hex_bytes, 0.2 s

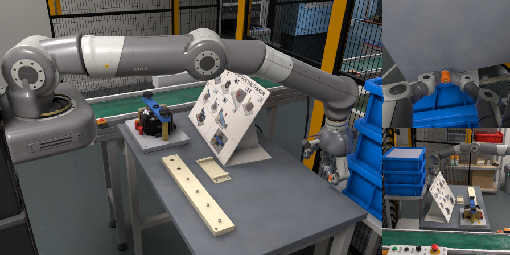R 442 625 885, 14 99 2, -14 0 99, 11, tips 0 -19 175, 30 115 164, 0 14 177, -30 115 165. Camera 1489, 0 46 89, 100 -1 0

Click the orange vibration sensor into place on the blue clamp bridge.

85B7D65CB8077F281BFFF8008008008007BF8228008008008007C781E
